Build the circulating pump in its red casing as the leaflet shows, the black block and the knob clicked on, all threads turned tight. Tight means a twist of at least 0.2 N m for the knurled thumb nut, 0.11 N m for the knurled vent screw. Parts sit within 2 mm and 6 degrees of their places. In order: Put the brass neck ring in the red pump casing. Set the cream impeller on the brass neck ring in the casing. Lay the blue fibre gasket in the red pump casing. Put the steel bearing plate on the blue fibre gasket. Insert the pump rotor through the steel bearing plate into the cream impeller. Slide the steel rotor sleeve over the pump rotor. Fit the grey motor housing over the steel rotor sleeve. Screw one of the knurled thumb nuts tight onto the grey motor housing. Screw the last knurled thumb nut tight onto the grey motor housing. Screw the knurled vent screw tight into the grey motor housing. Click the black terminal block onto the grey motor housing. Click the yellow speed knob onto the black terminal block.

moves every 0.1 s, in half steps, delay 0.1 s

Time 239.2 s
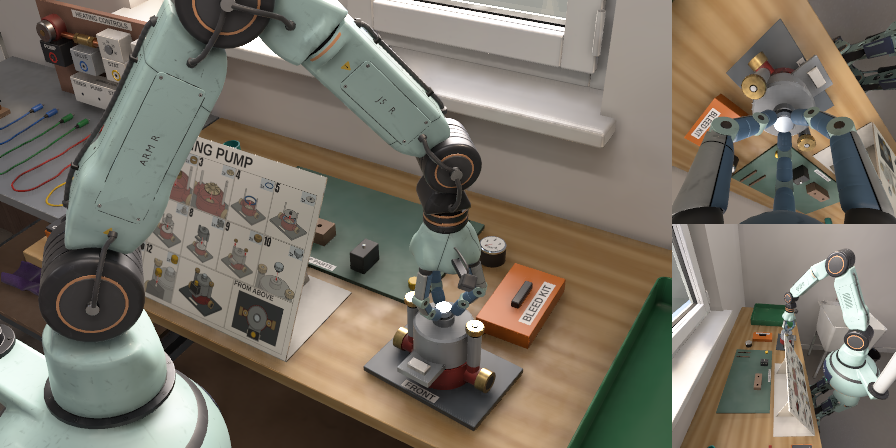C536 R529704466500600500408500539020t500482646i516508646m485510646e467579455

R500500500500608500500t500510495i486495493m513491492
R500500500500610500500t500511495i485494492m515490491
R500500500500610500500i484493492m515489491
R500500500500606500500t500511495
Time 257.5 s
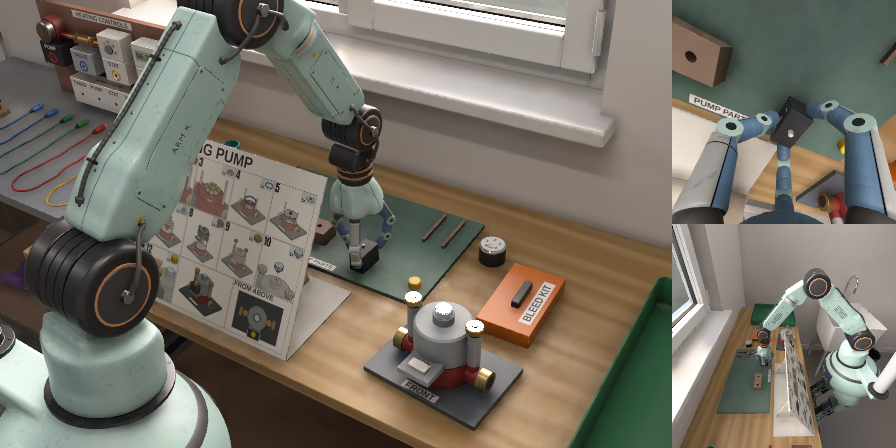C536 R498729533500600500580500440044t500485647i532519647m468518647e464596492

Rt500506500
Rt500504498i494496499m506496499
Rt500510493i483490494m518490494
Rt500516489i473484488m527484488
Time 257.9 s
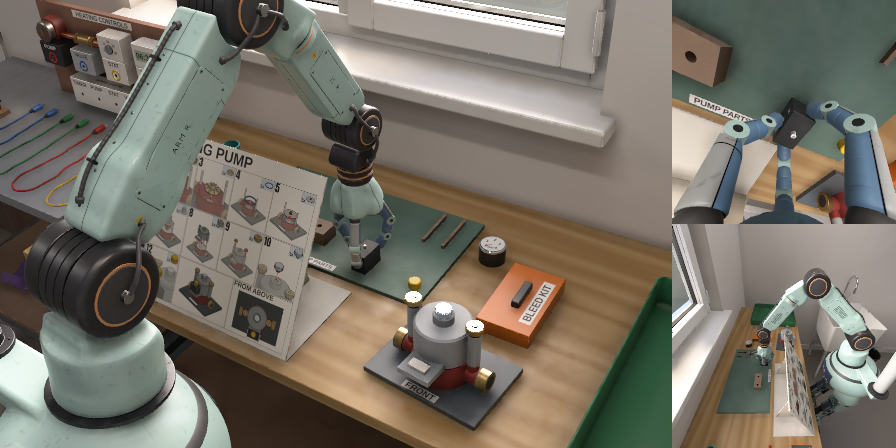C536 R498729533500600500580500440039t500490647i531518647m469518647e464596491

Rt500518489i472485487m529485487
R501482498t500516490
R501452498
R508424486500492500500
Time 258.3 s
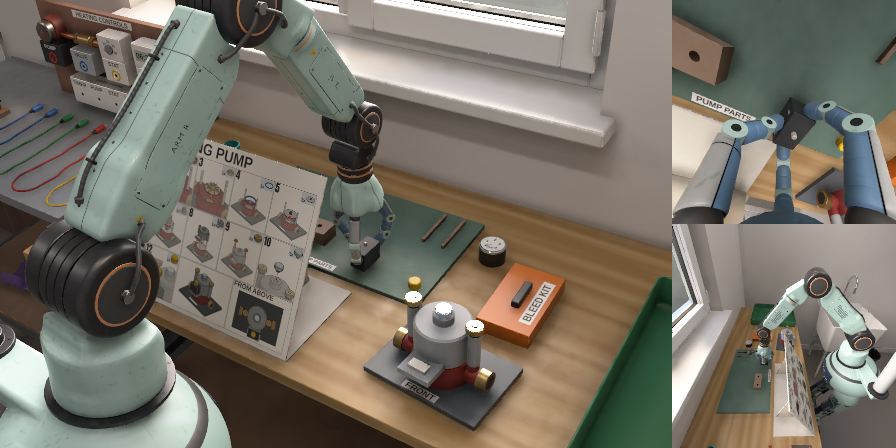C536 R498727533500600500580500440035t500492645i530516646m470516646e463596491

R517408466500480500500t500515491i472486488
R530412445500468500500
R542430424500458500500
R549454412498450499500
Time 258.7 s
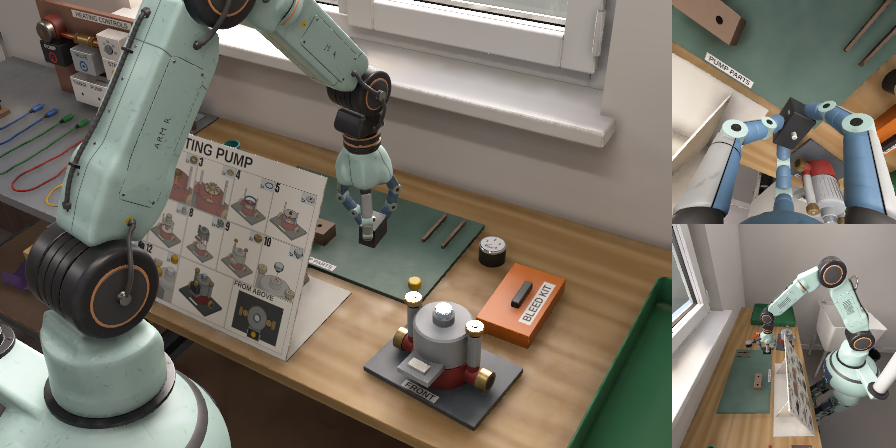C536 R503707524500600501589500455035t500492644i530517646m470516646e458585480

R554464403498442499500
R551470395498440499500i472487487m528487487
R540470389498438499500
R532470384498436499500
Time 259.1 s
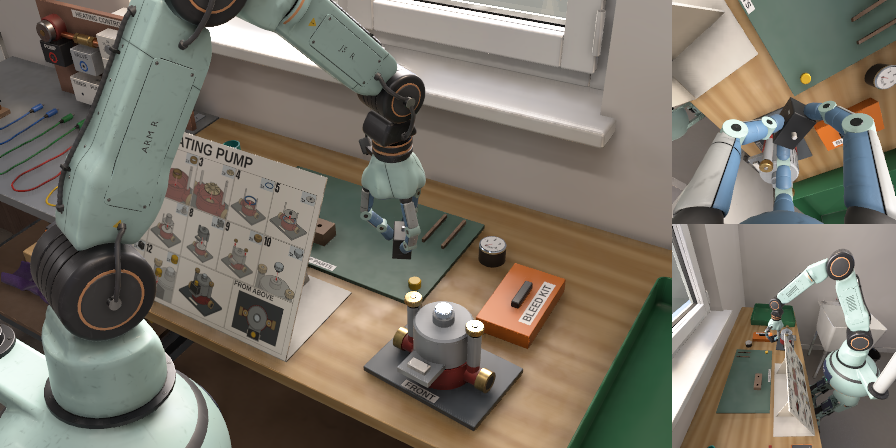C536 R514699502500600501600500497035t500492644i530517646m470516646e458578468

R520470381498436499500
R511468378498436499500
R502470379498436499500
R496482383498440499500t500514492i471488487m529487487
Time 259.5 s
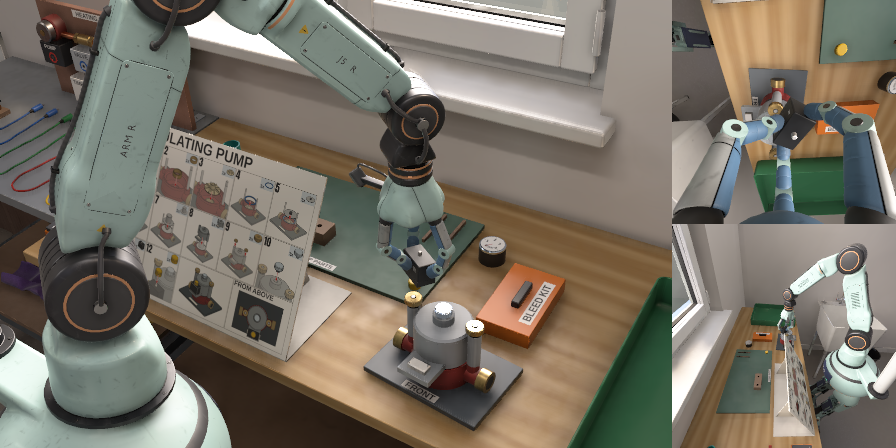C536 R518693479500600501592499538035t500492644i530517646m470516646e455573457

R493502395497446501500
R495532419497458501500
R497564445498472499500
R499574470498484499500
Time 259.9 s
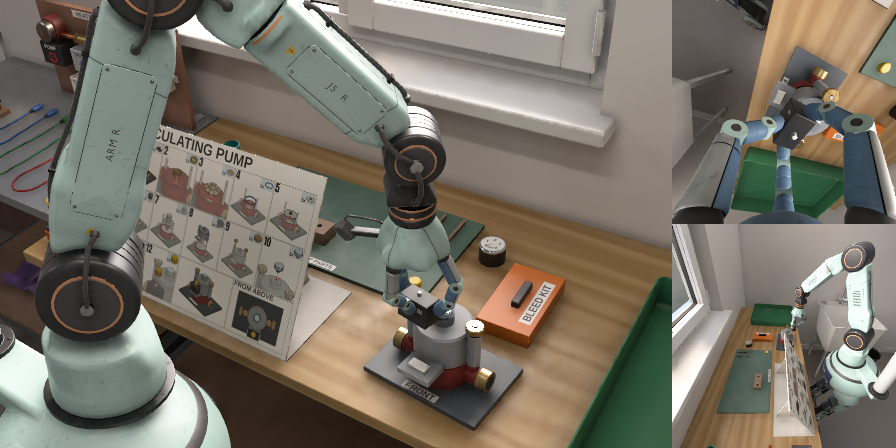C536 R517695455500600501568499573035t500492644i530517646m470516646e453571450

R501560487m530488486
R501538498498498499500
R499516502
hold
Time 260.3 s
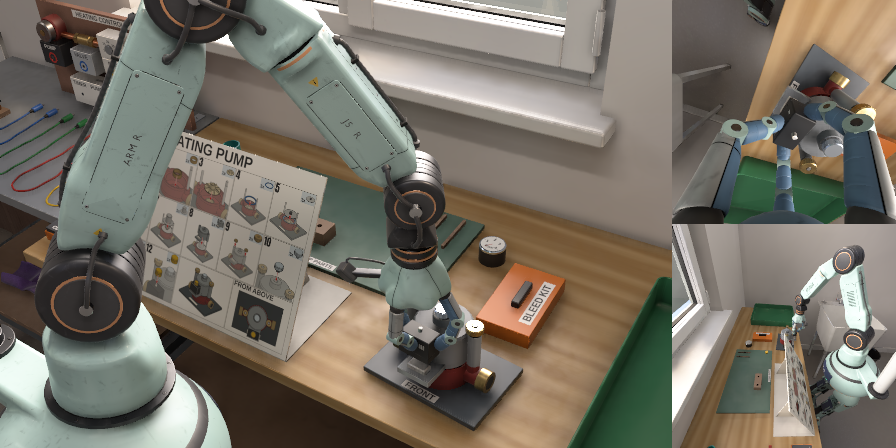C536 R517707452500600500564500576035t500492644i530517646m470516646e462575450

hold
hold
Rt500513493i470488487
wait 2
R498506499506498496500
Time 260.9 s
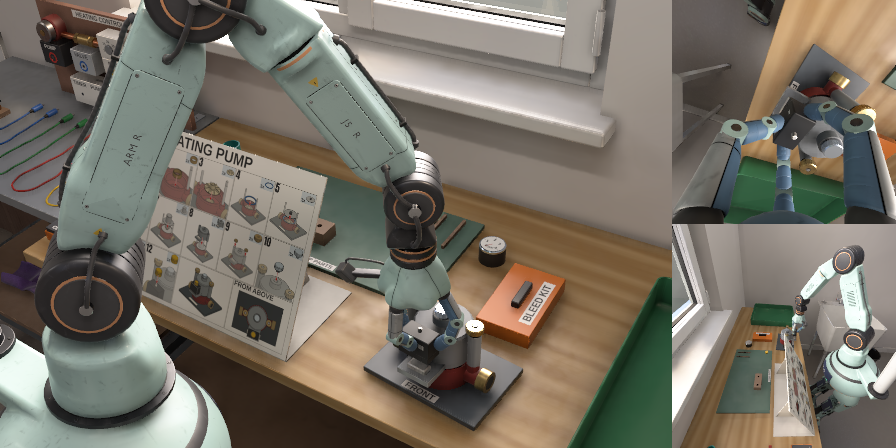C536 R517707452500600500565500576035t500492644i530517646m470516646e462575450

R495512496510498491500
R496518494507498492500
R500524496504498495500t500512493i470488486m531489485
R501530498503500497500
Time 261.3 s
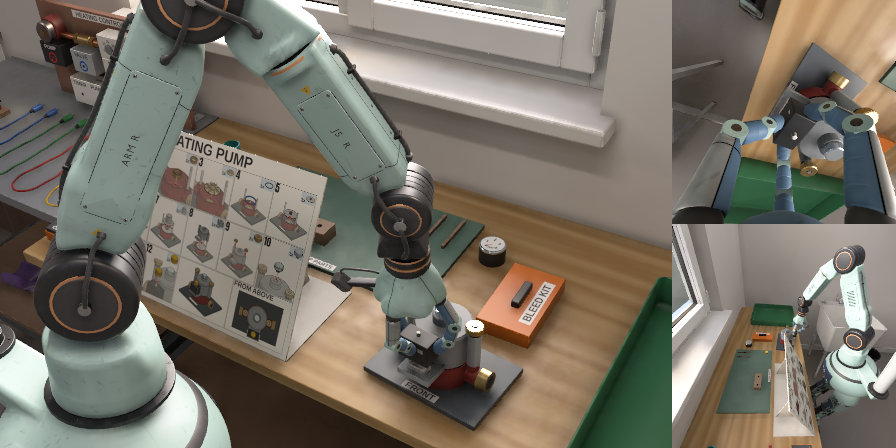C536 R517709452504600505563493577035t500492645i530517646m470516646e462575449

R500526500
R498516499m530489486
hold
hold
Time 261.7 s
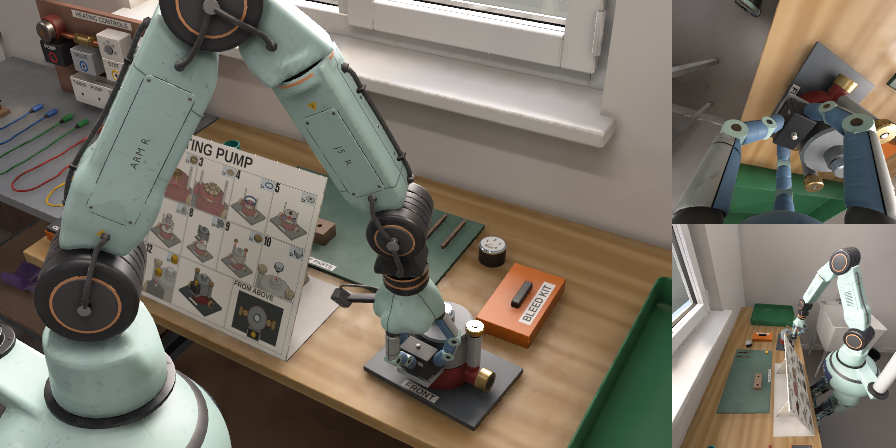C536 R517714452506600506563491577035t500492644i530517646m470517646e466577449

R500502500t500516491i464485481m536486481
Rt500526481i453478466m547478465
R500504500t500528479i451476463m549477462
R499508502i451476462
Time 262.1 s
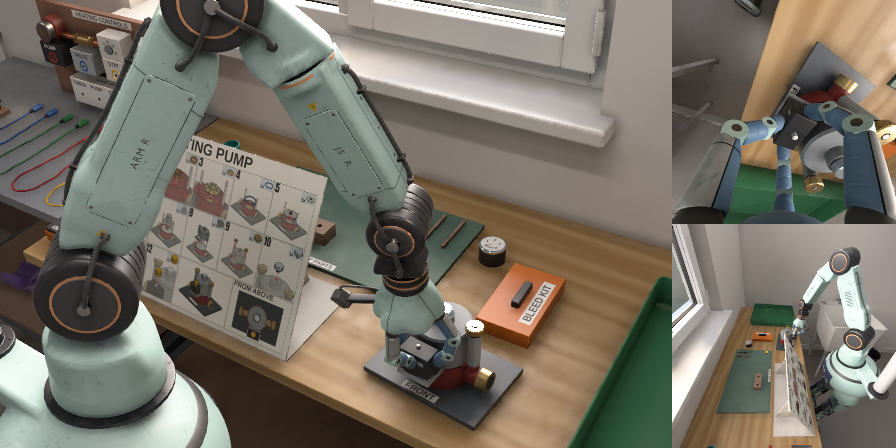C536 R517715451506600506563491577034t500493644i530517646m471516646e467577449

R499512502m549477462
R500516500t500526481
R500522500
R501526503t500530475i454474467m546474466
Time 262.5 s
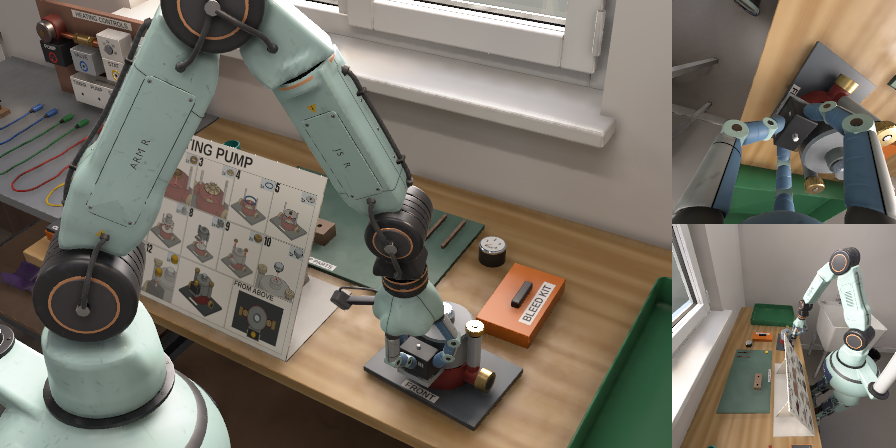C536 R517715451506600507563491577033t500494643i529517645m471516645e467578449

R501528503
R501530503
R503532503
R502530505
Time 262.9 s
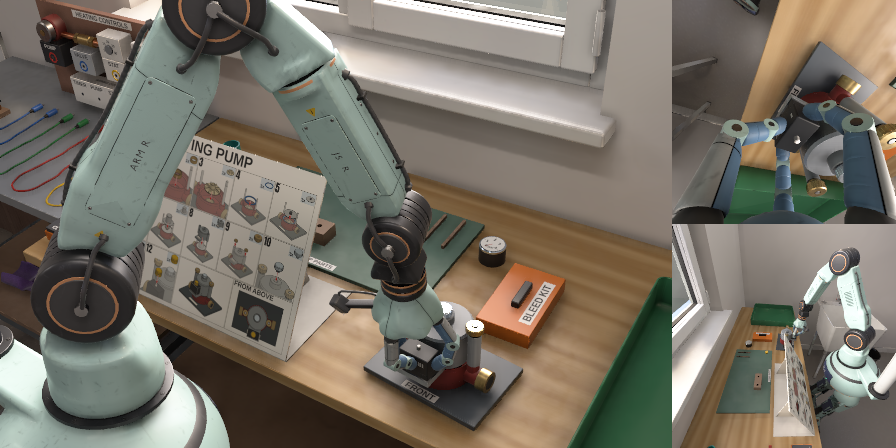C536 R516716451507599507563490577031t500496641i529516645m471515645e468578449

R502530505
hold
Rt500527479
hold
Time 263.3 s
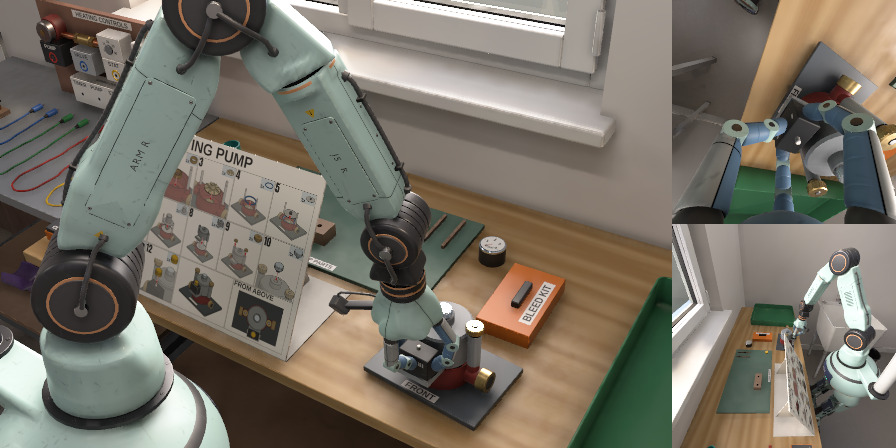C536 R516716451507599508563489577030t500497641i529515644m471515645e468578449

hold
R503520503
R503510503
R502504501
R500500500
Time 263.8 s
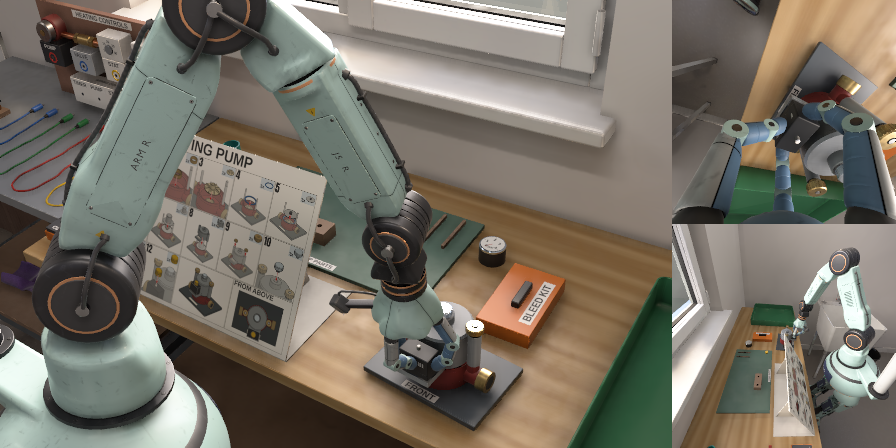C536 R516716451506600507563490577030t500496641i529515645m471514645e468578449

R500498500
R500498500
hold
hold
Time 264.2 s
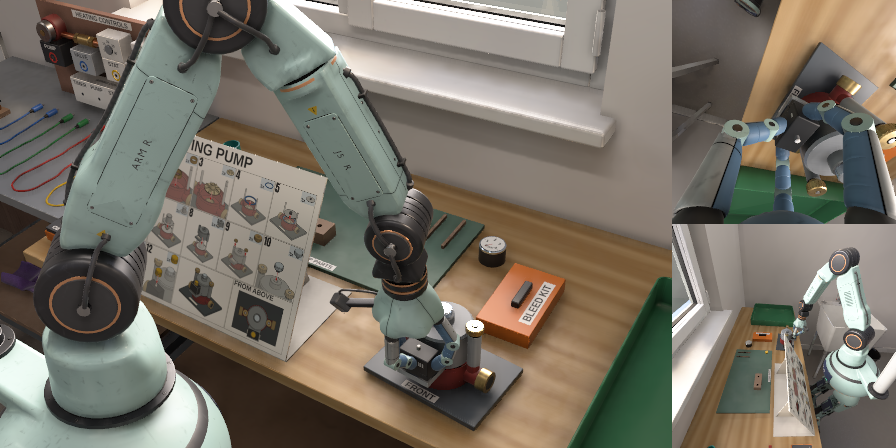C536 R516716451506600507563491577031t500496642i530515645m471515645e467578449

hold
Rt500515490i473486488m527486488
R500498500t500500499i499500500m501500500
Rt500498500i501501500m499501500
Rt500496500i503502500m497502500
Rt500482502i508505500m492505500
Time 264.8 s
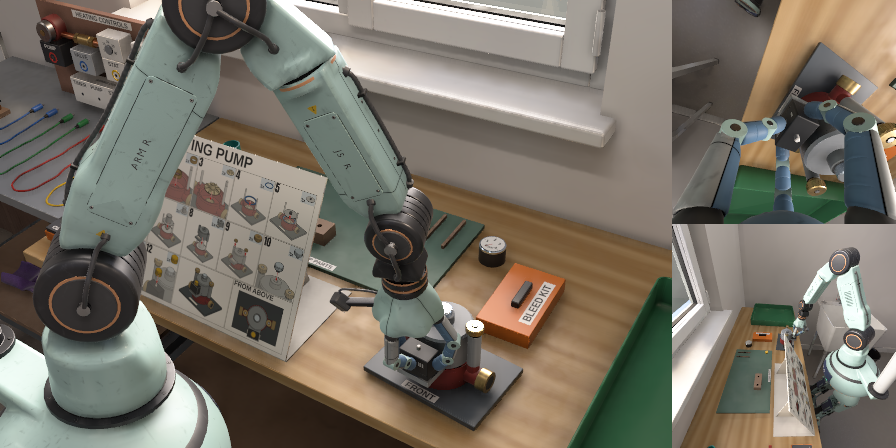C536 R516715451506600507563491577036t500493642i532516646m468516646e467578449

Rt500465503i515510500m485510500
Rt500471503i511508500m489508500
Rt500483502i503503501m497503501
Ri496498501m505498501
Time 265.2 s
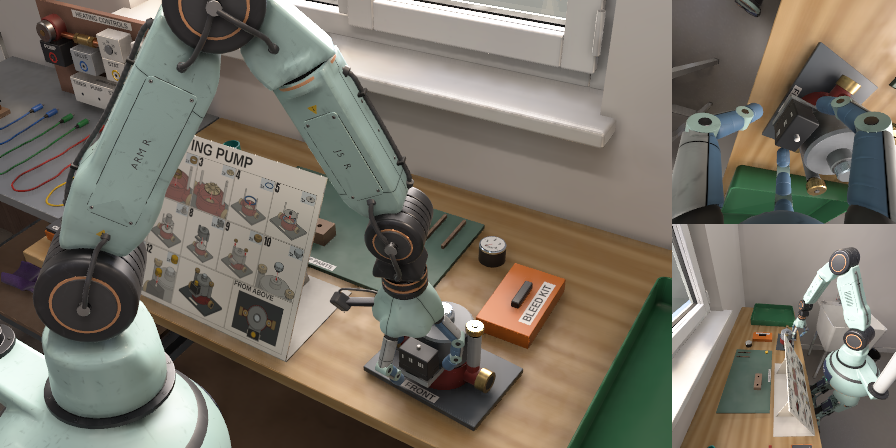C536 R516715451506600507563491577076t500462646i544525646m456524646e467578449

Ri492496501m508496501
Rt500499500m506497500
hold
R500498500
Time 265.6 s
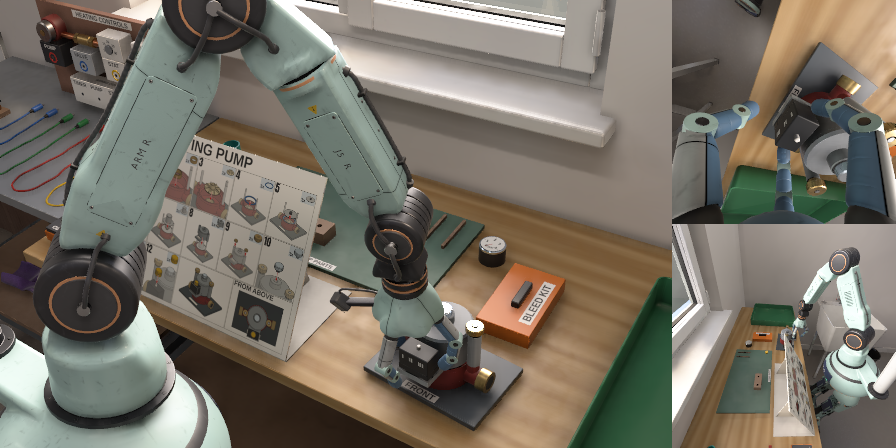C536 R516715451506600507563491577068t500459647i537521647m463521647e467578449

R500496500
R500482500
R500460500
R500450500
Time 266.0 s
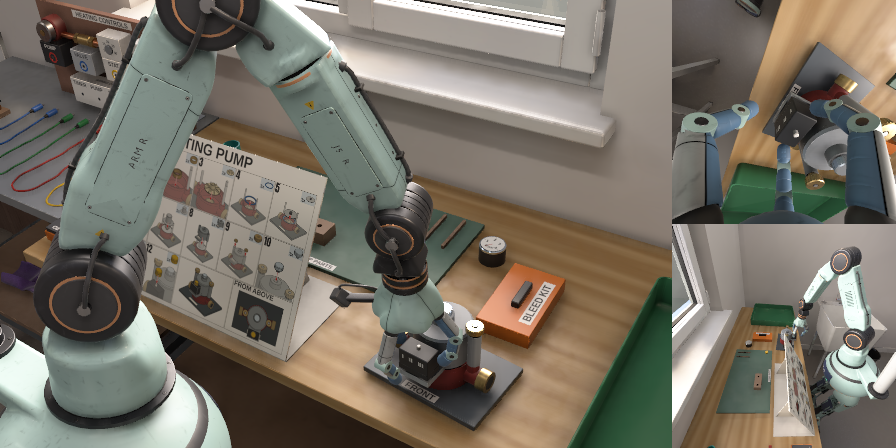C536 R516714451506600506563491577067t500459646i536521647m464520647e466577449

R498456499
R500472500
hold
hold
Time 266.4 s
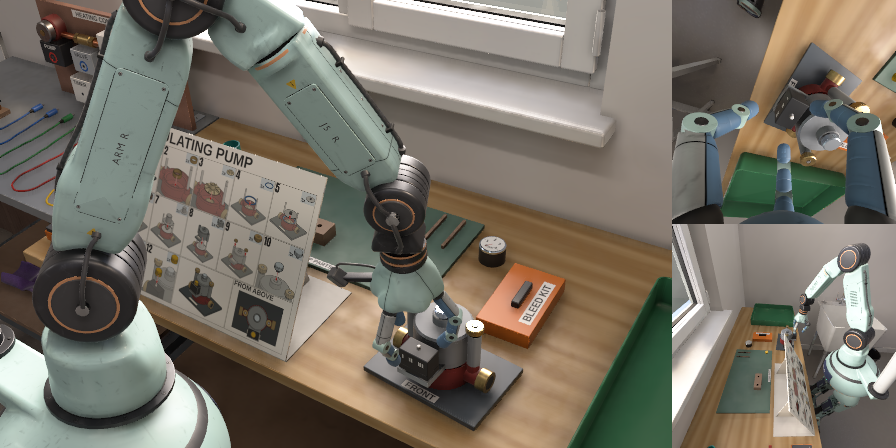C536 R516704451506600506563491577067t500459646i536521647m464520647e458573448

R500500500
hold
R501482503t500512500i489494499m511494500
R505452508
R513440528t500512500i489494500m511494500
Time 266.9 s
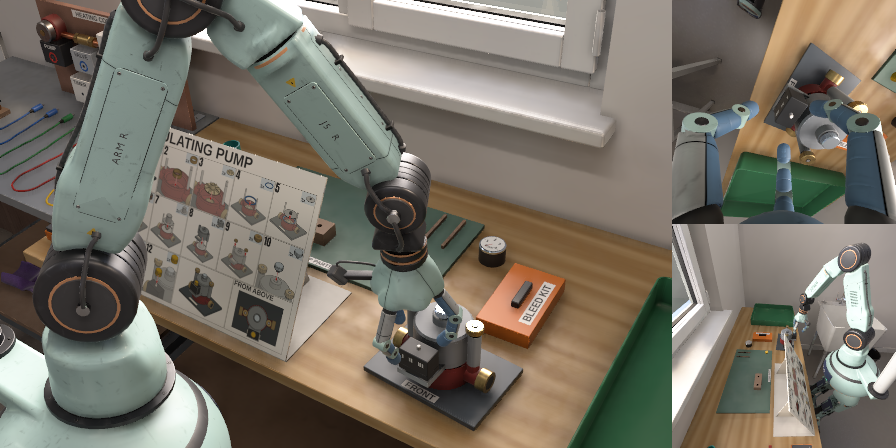C536 R517703451506600506563491577063t500461647i534520647m466519647e457572448

R524452554497500501500t500504499i495497498m505497498
R533474570497498503500t500517494i479488491m521488490
R537498572t500503500i497498500m503498500
R535514578499500502500t500514495i483490492m517490492
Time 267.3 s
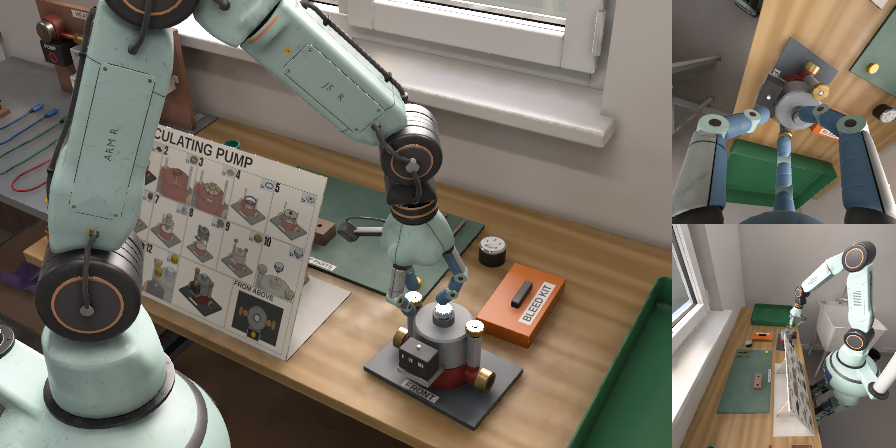C536 R521692461505600505563493577033t500475645i521512644m479512644e453571451

R531522591499500504500t500495503i506503504m494504504
R522526605499500504500t500510497i488493495m512494495
R509530617497500501500t500493503i509505505m491506505
R495528607497500501500t500494502
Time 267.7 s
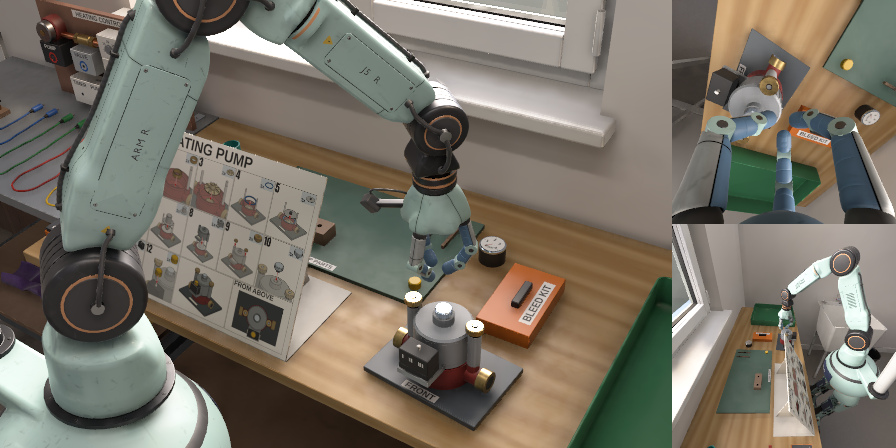C536 R528697481502600503563496577017t500482644i513508643m487508643e462577459

R486524587
R481530578501500503500
R475546581499500502500
R478568573
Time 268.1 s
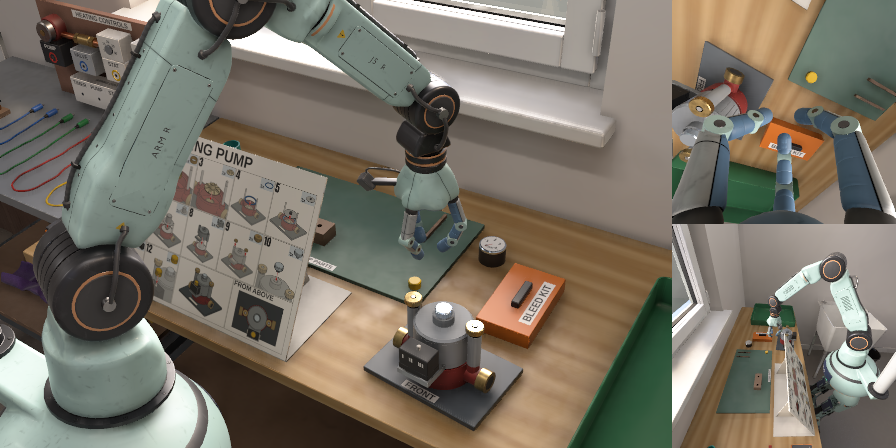C536 R525703502501600501563499577030t500476646i520511646m480512646e466583469

R485588556500500500500
R490588532
R496568511502500501500
R499542502
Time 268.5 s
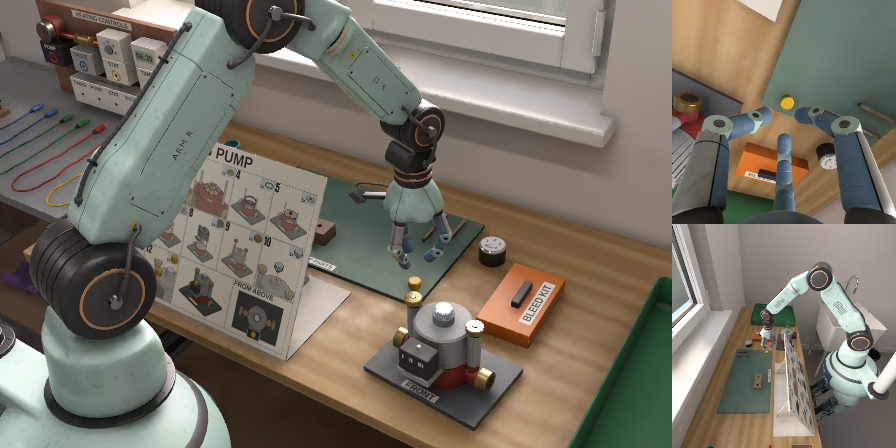C536 R521721515500600499563500577031t500476646i520512646m480512646e472593480

R501518498
hold
hold
hold
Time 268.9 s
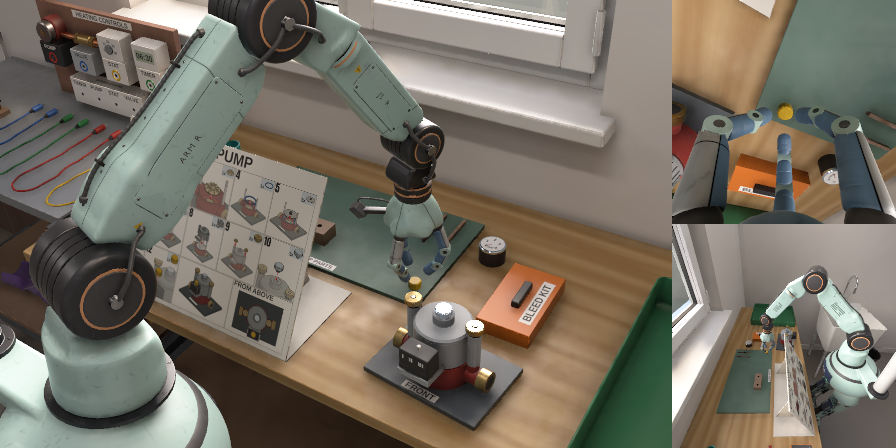C536 R521726515500600500563500578031t500476646i520512646m480512646e474597481

R500500500
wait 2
R501514503
R503530503
R501534503
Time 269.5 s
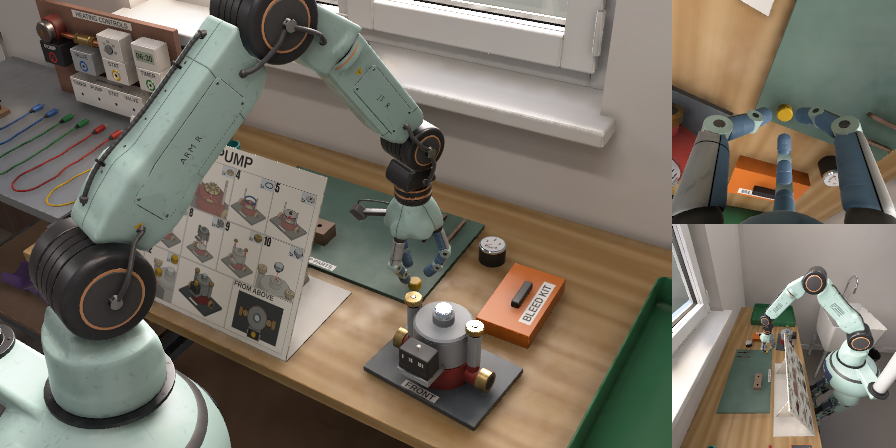C536 R521728515500600500563500577031t500476646i520512646m480512646e475597482

R500528500
R500518500
R500506500
hold
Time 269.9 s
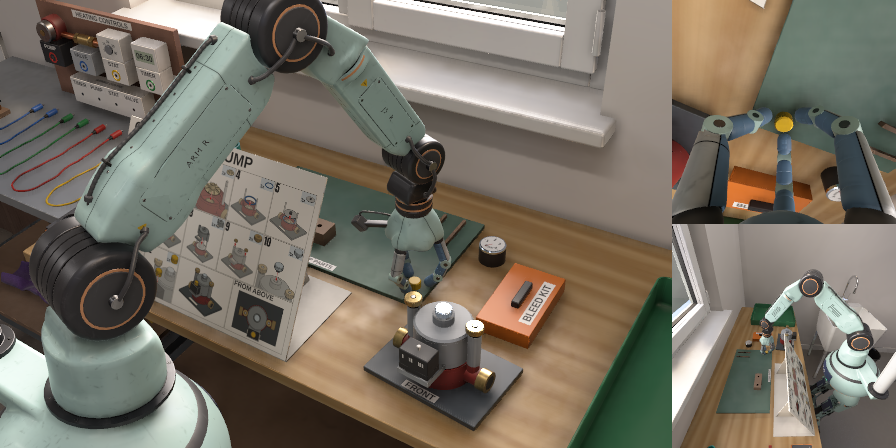C536 R521733516500600500563500578031t500476646i520512646m480512646e477601484

hold
Rt500504500i496498500m503498500
hold
Rt500504500i496498500m504497500
Rt500504500i496498500m504497500
Rt500504500i496498500m504498500
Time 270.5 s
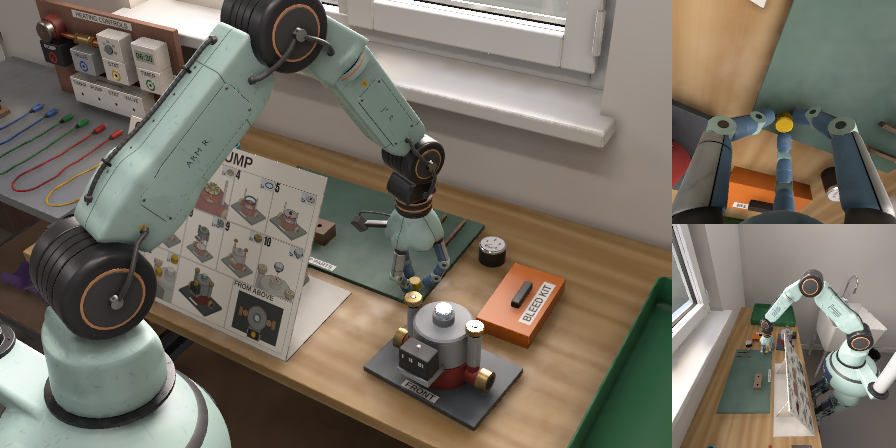C536 R521733515500600500563500578024t500480646i517510646m482510646e477601484

Rt500504500i496498500m504498500
Rt500501500i499499500m501499500
Rt500504498i494496497m506496497
Rt500508496i489493494m511493494
Rt500510495i486492492m514492492
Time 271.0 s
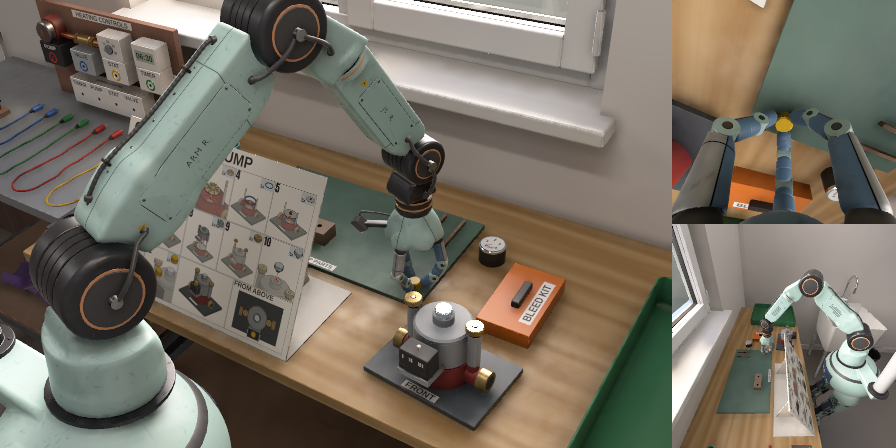C536 R521733515500600500563500578018t500482646i514508647m485508647e477601484

R500496500
R501470498
R502440494i488493493m512493493
R506418479
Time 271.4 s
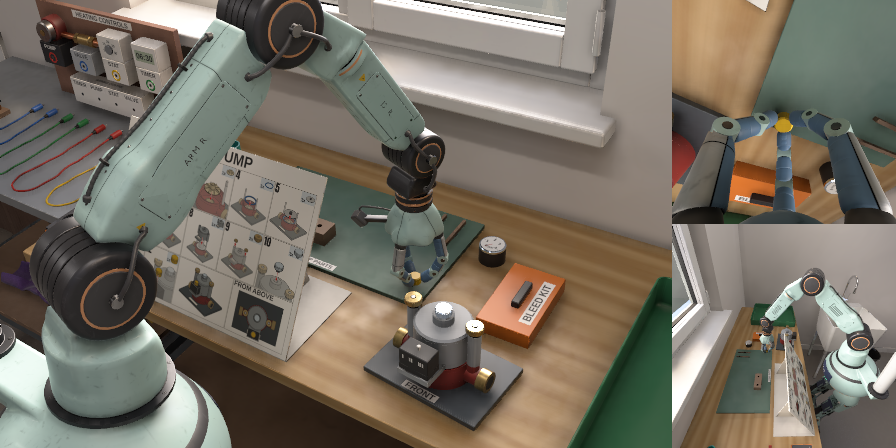C536 R521729515500600500563500578017t500483646i514508646m486508646e476599483

R514404458
R524414432
R529434413
R529448397
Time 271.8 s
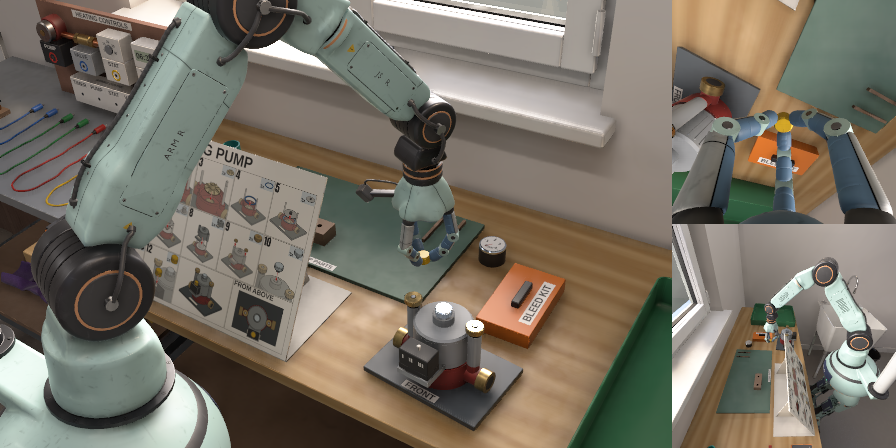C536 R525710504500600501563499578017t500483646i514508646m486508646e470588473

R521458390497502501500
R504462388
R488462391
R473464393
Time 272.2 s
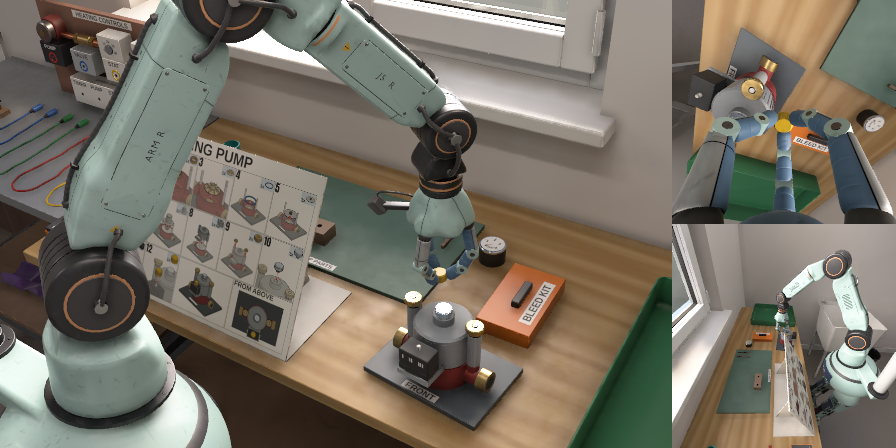C536 R528700480500600500564500577017t500483646i514508646m486508646e466580461

R460472397
R460490410500502500500
R467510430
R479528455
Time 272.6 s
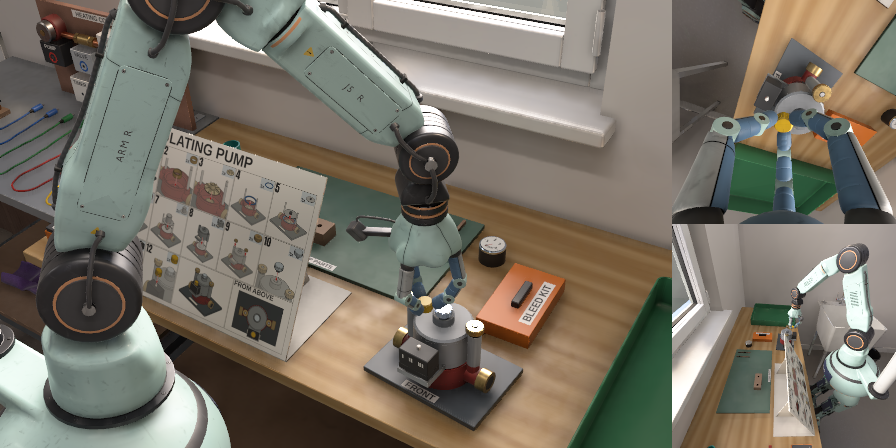C536 R521696458500600501564499576016t500483646i514508646m486508646e458573452

R491536479
R498526493
R501510498498500499500
hold
